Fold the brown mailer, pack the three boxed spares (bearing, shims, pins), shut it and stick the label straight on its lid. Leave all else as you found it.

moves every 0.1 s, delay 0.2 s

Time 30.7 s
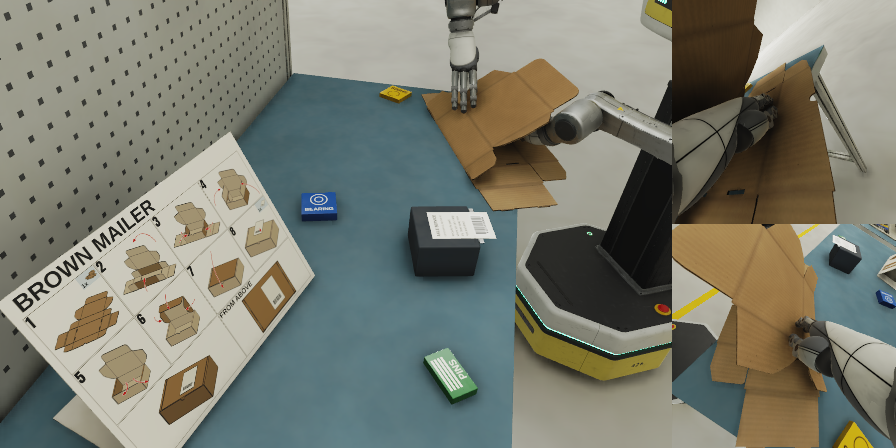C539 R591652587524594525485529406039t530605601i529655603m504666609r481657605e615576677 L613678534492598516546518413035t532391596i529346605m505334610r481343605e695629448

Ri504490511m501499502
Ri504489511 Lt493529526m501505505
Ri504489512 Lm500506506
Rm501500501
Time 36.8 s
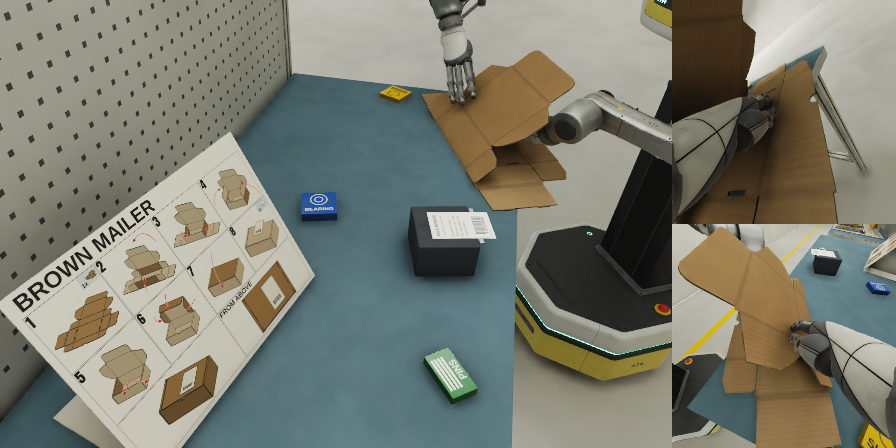C539 R592649590547588507478519404035t531605601i532646614m505666610r481657605e618577682 L613677534492598517546519413035t531392596i529346605m505335611r481343605e695629448

R462499497492493512500i499503497m500500501e492507486 Lt494525523
R461503497493492514500i497507493
R461505495493492515500i497508492 Lt494524523m501505505
R462508495493493515500i498507493
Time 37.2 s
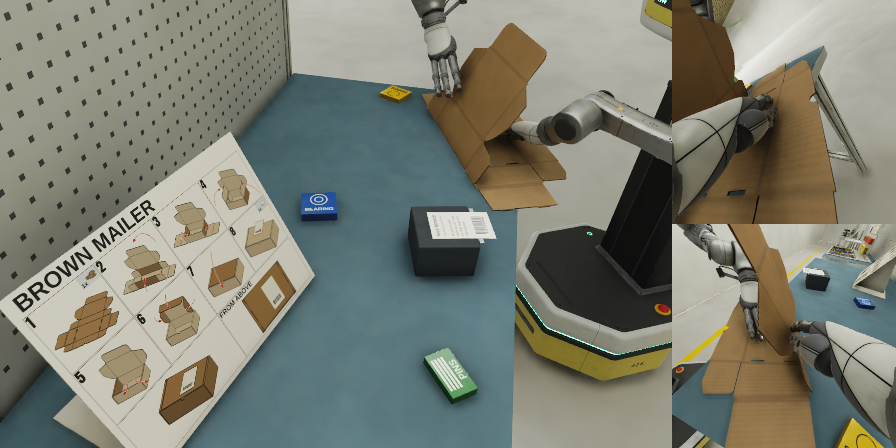C539 R579647590542591498483506402034t531605601i532646614m505666610r481657605e616580679 L613677534492598517546519413035t532392596i529346605m505335611r481343605e695629448

R462510494493494515500m500500499 Lt494523522
R467509503495496513500 L503509498493499497500t494525524
R478503523499499508500m500500499 L502502501493497497500
R487498541502501504500 L500496499t493527525
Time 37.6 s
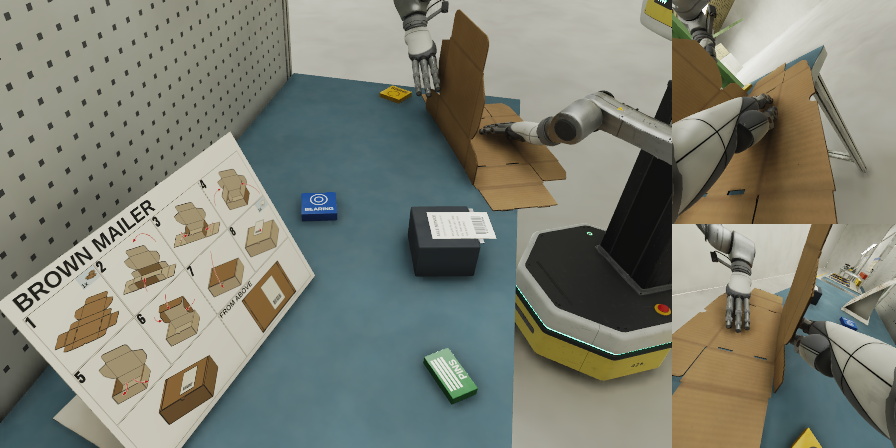C539 R562651587523597492493493400039t531605601i529655605m505666611r481657605e614585672 L613678534492598516546519413035t532391596i529346605m505334610r481343605e696629448

R492497548502503503500e510493520 L495494491m500504504
R494500547503503504500e510491520 L489496478494502498500m500501501
R495503546505504506500 L485499467495506498500m499496496e485478488
R497506545507504508500 L483500460496508498500m499495495
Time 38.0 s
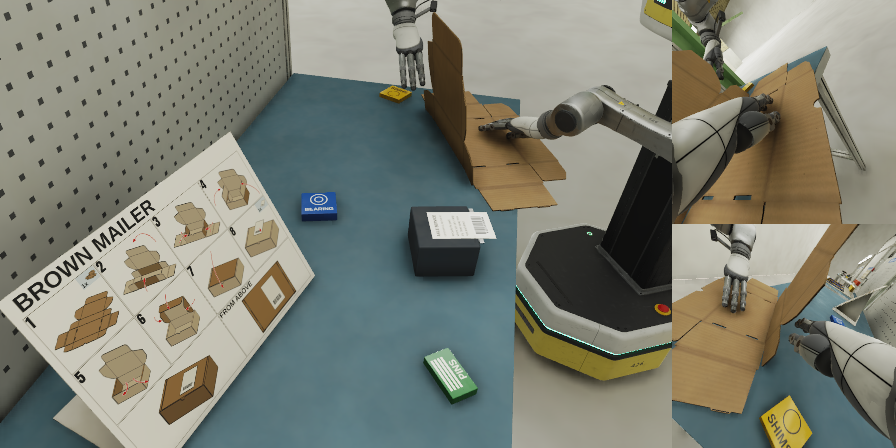C539 R555652600515598491493492401039t531605601i529655605m505666610r481657605e616585677 L613674534493599514548515414040t529399605i529346605m505339615r481343605e694628448

R498508544507504509500 L483500458497508498500
R500507536506503508500 L483500458497508499500
R500503520503502505500 L484501461497508499500t497512509
L485504465497507499500t498510508
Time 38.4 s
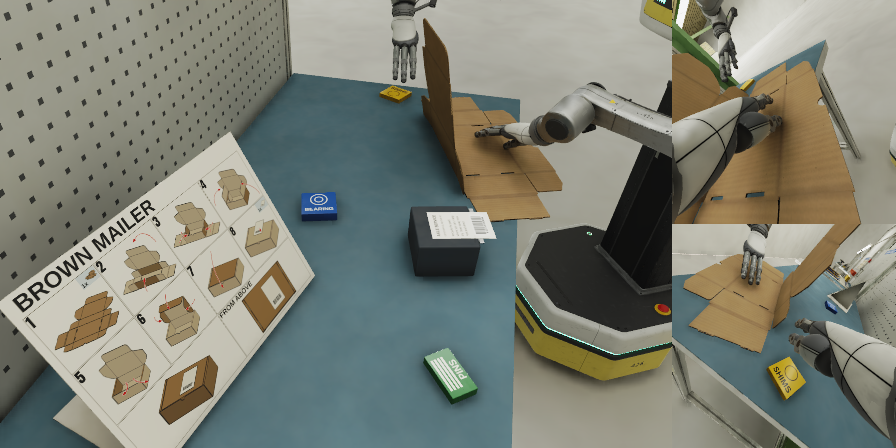C539 R552654620505600499488499401039t531605601i529655605m505666610r481657605e623581687 L606673520495599512539512409047t528404610i529346605m504335611r481343605e689618442

L489509472497505499500t498509507
L493514480497503499500
L498520488498502500500t498510508
L500520494t498509509
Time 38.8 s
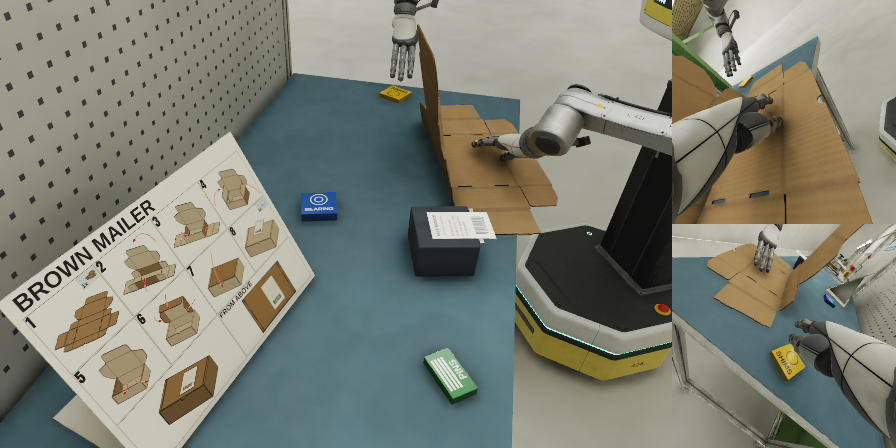C539 R551656625500600501487501401039t531605601i529655605m505666610r481657605e625580690 L600673508497599511530511405046t529402608i529346605m504334610r481343605e684612440

L501516497t497510512
L502513499496499499500t497511514
Lt497511513
L502510500t496513515
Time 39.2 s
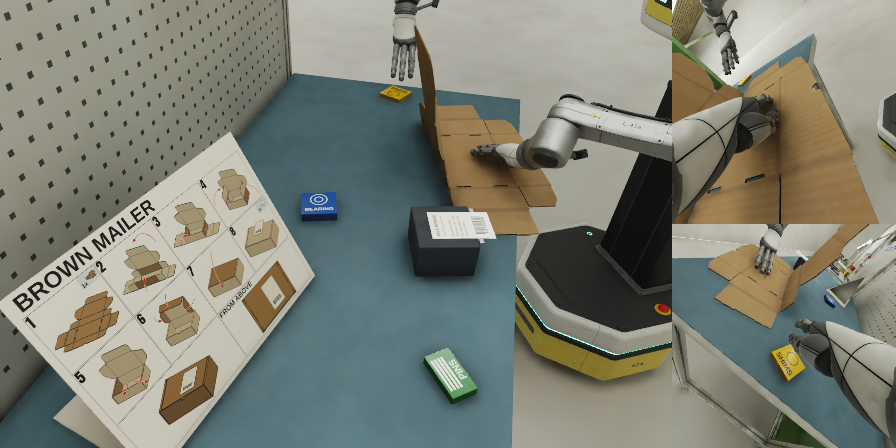C539 R552655625500600501487501401039t531605601i529655605m505666610r481657605e625580690 L599677505496599513527513405038t531393597i529345605m505332607r481343605e684613441

Lt497513515m500503504
Lm500504505r500501500
Lt496515516
R500500501 Lt496515517m499505506
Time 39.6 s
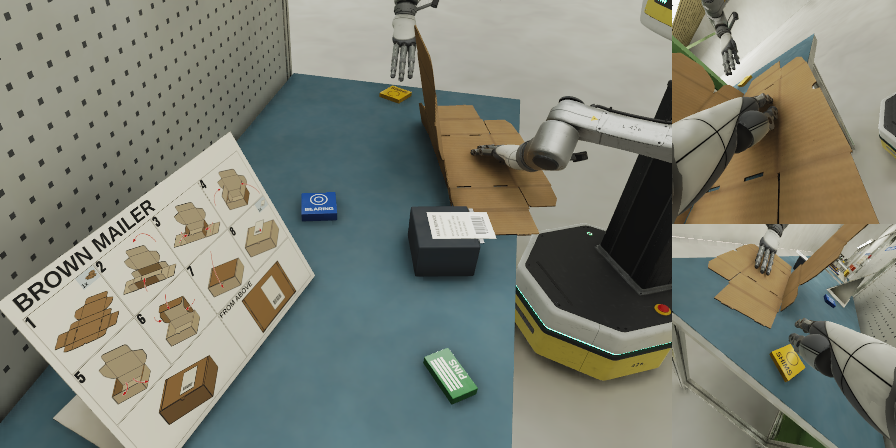C539 R552655625500600501487501401039t531605601i529655605m505666610r481657605e625580690 L599677505496599513527514405037t532392595i529345604m505332607r481343605e684613441

Lt496516517m499506506
Lt495518519
Lt496516517
Lt495518520m499506506
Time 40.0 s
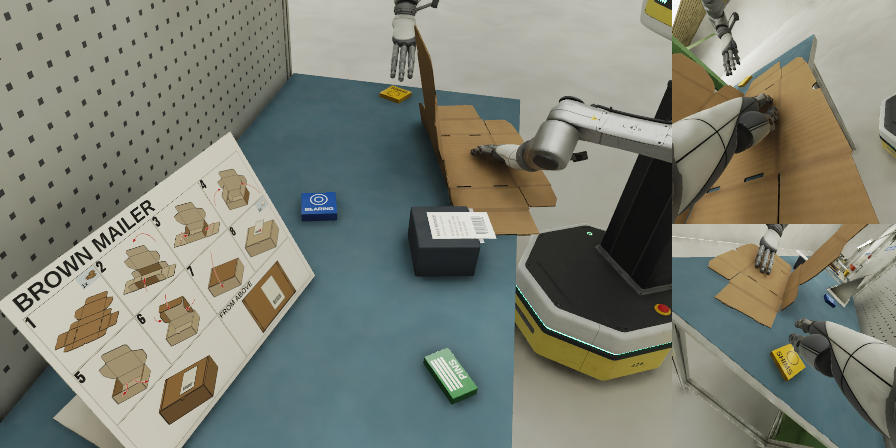C539 R551656625500600501487501401039t531605601i529655605m505666610r481657605e625581690 L599677505496599514527514405037t531392596i529345605m505332608r481344605e684613441

Rt500498502i501500499 Lt496513516
Rt499495505i503501498m501501499r499500499 Lt497511515
Rt497488511i506503497m501503498r497501498 Lt497510513m499506507
Ri507503496m501504496r495503496 Lt497512514m499506507
Rt497488510r495503496 Lt497509511
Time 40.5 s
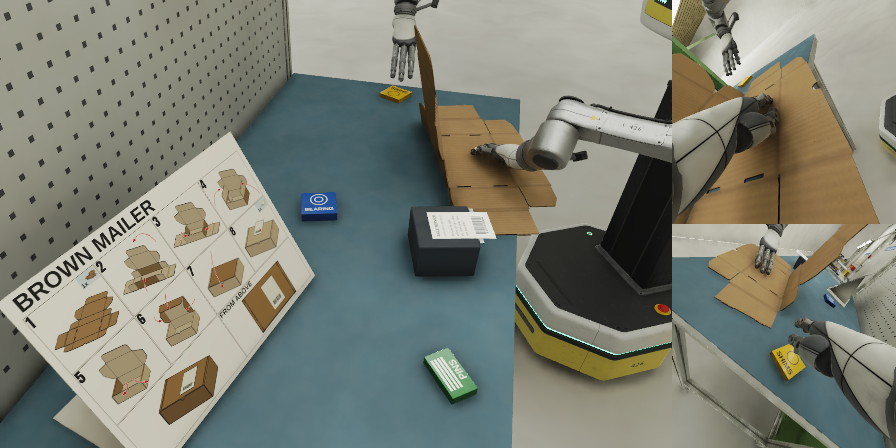C539 R551656625500600501487501401040t530603602i530655604m505666609r481656605e625581690 L599677505496599513527514405038t531393596i529345605m505333608r481344605e684613441

Lr500499500
Lt497510513
Lt497510512m499507508r500501501
L503508500t498509511r500501501
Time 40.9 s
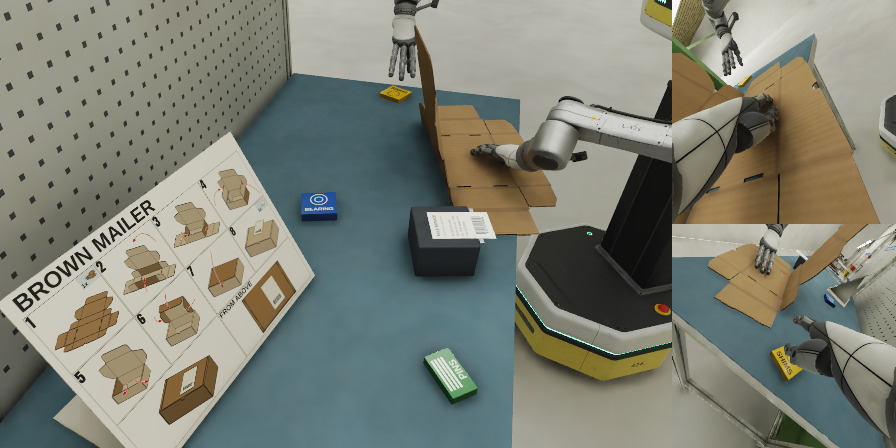C539 R551656625500600501487501401057t527590614i537658600m506670605r475659601e625581690 L599677505496599513527514405037t531392595i529345604m505332607r481343604e684613441

L507507507494498498500t498508510m499507509
L511505515494497498500t498508511m499508509
L515504521494496498500m499509510
L516504522495497499500t498506509m500508509
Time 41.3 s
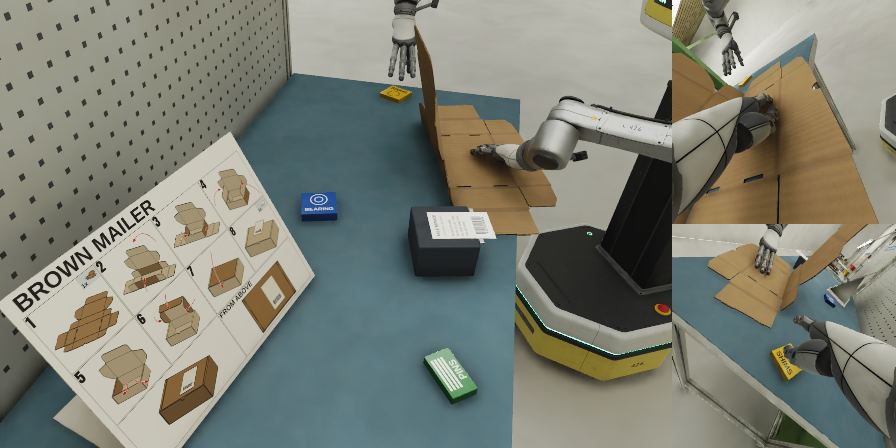C539 R551656625500600501487501401059t526588615i537658600m506670605r475660601e625581690 L599677506496599513528514405038t531393596i529345604m504333608r481343605e685614441

L517506523495497499500t499503504m502508509
L516507523495497498500t499503504
L516507522495497498500t500502502m504507508
L516508522496498498500m504507508
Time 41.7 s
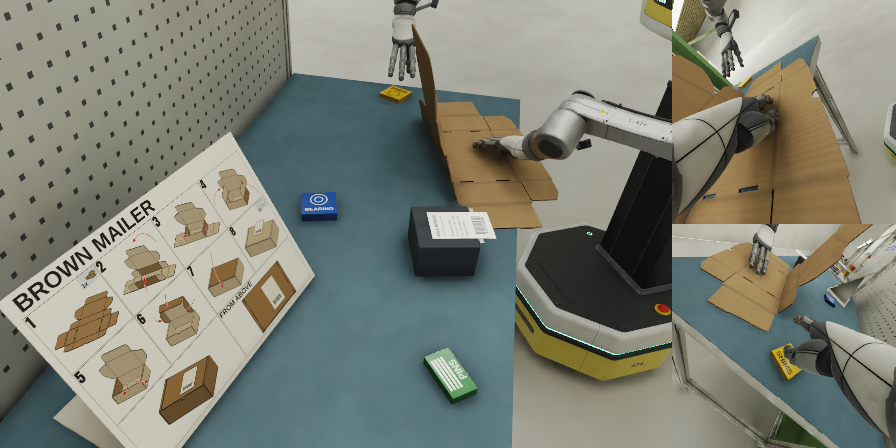C539 R551656625500600501487501401059t526588615i537658600m506670605r475660601e625580690 L603676514495599513534513407037t531393598i529345605m502334610r481343605e687616442

L516509522496498498500m505507508
L515510521495498499500t499502503m505507508
L512509514t499502503m506507508
L508509506t500501503m506508509r500501501
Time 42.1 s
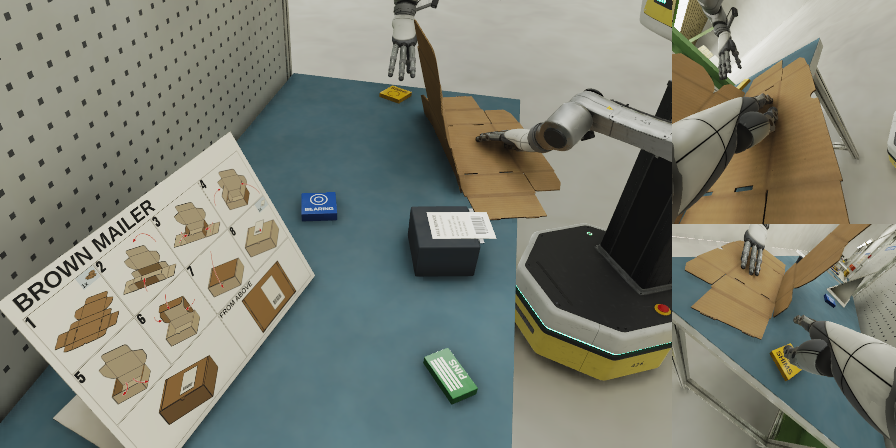C539 R551656625500600501487501401059t526588615i537658600m506670605r475660601e625580690 L608677523495599513539514409037t531392596i529345605m502332608r481343605e690621444

Lt500501503
Lt500501502m506509510
R502500498501500500500i500498503m501498502r500498503 Lt499503504m507510511
R506510488503501500500i499495506m500495506r501495506 L504509501t499502503m507511511r500502502
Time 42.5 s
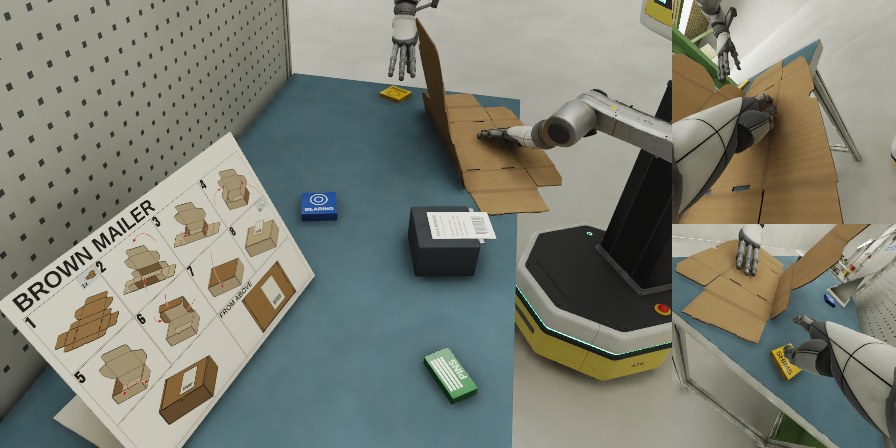C539 R551656625500600501487501401059t526588615i537658600m506670605r475660601e625580690 L610677527493599513540514410036t532390594i529344604m503331607r481343604e691623445

R511522476504502500500i500498502m500499501r500498503 L504510501m507512512
R511525469504502500500t500502499i500498503m500496505r501497504 Lt499503504m508513513
R506519468t501504497i499493507m500493508r501493507 Li500502502m508514513r500502503
R507513471501500500500t501505495i499493508m500493508r501493507 Lt499505506
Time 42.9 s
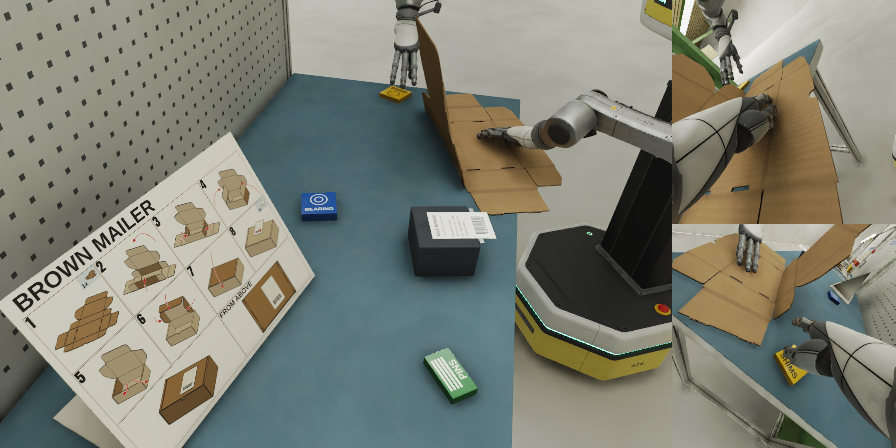C539 R553660621501600504485505401055t526588615i537654605m506666609r476656605e624582688 L610678527493599513540515410035t532390593i529344603m503332607r481343604e692624445

R513511477500499500500m500495505 Lt498506507i500502503m508513513
R522507483500497500500t499496503i500503497m500503497r499503497e502505500 Lm508517516
R531502488500496500500e506501507 Lt499505507m509517517r500502502
R537497489500497500500i501504495e508497511 Li500501501
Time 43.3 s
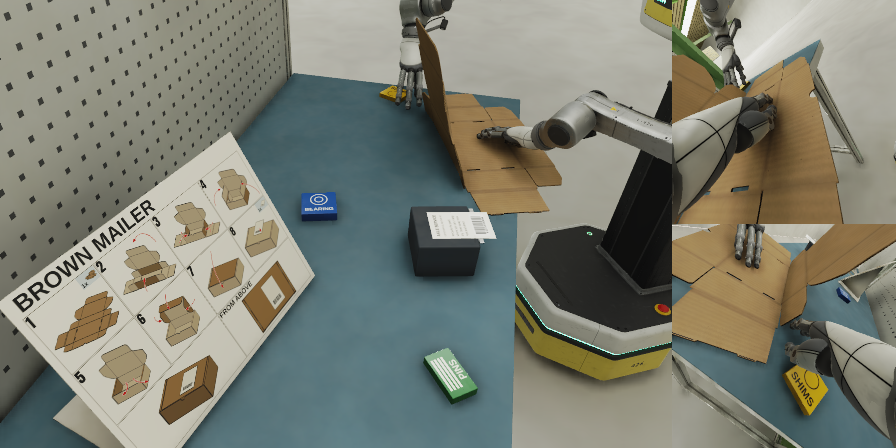C539 R557667609501600507485507401044t528593611i536648612m506660617r477650612e622587684 L610678527493599514540516410035t532391593i529345604m503333607r481343605e692624445

R539494487i501503497r500501499 L505510499t499503506m509517517
R539493484499500500500t500500501 Lt499503505m509515515
R539492481499502500500i502501498 Lt499503504i500502502
R536494476500503500500i503500499 Lt499503504m510516516
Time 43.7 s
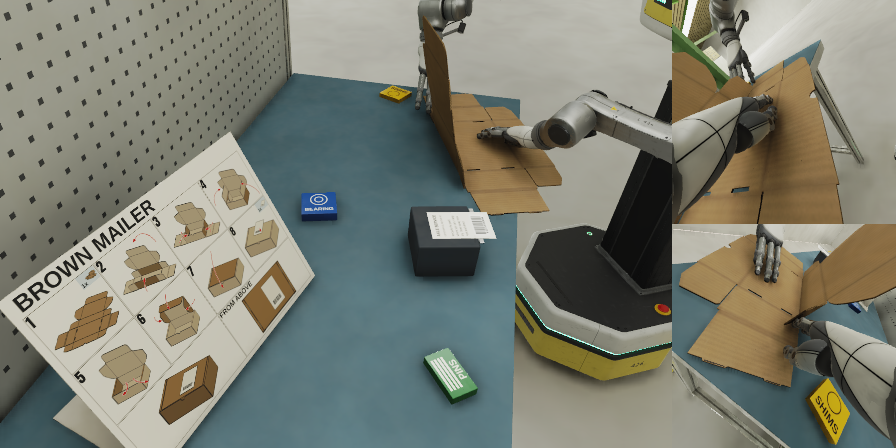C539 R571667604501600507488507401053t526588616i535652607m506664613r476653609e625585688 L610678527492599514540516410035t532391594i529345604m503333608r481344605e692624445

R532497471500504500500 Lt499505506m510517516
R523501466500504500500i501500500 Lm510517517
R514504464499504499500i499499501m501501498
R501506463499503499500 Li500502502m510518517
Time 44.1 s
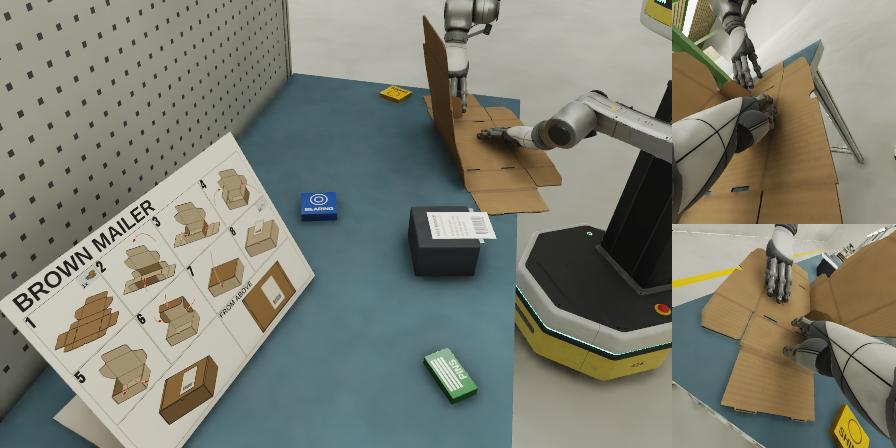C539 R585665595501600507483507402053t526588616i537653606m505663614r476653608e628588690 L610678527492599514541516410035t532390594i529345604m504333608r481344605e692624445

R489506466500503500500m501501498 Lt499503505
R489504479 L505510499t499504505
R495501491m500500501r500501498 Lt499502504m510518516
Lm510519516
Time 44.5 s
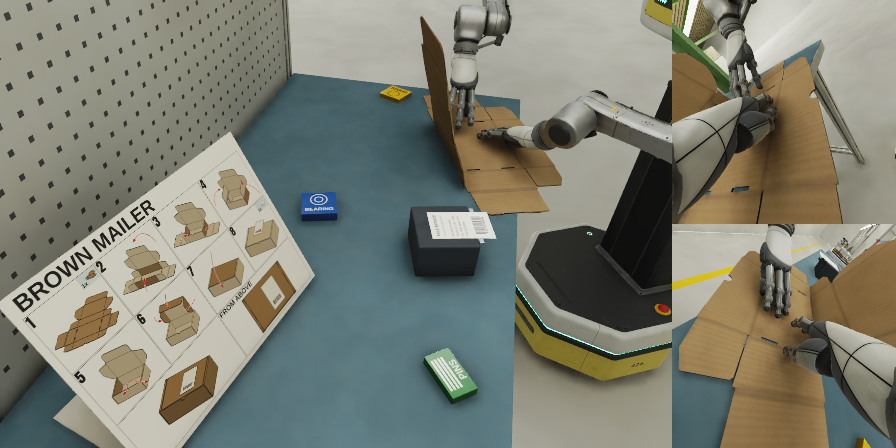C539 R587668581502600507478507403053t526588616i536652607m506664612r476653609e624597681 L610678527492599514541516410036t532391594i529345605m504333609r481344605e692624445

Rr499502498 Lt499503504
Lr499501501
R501498502 Lt499503504m509519517
R506495515500499500500 Lt499503505
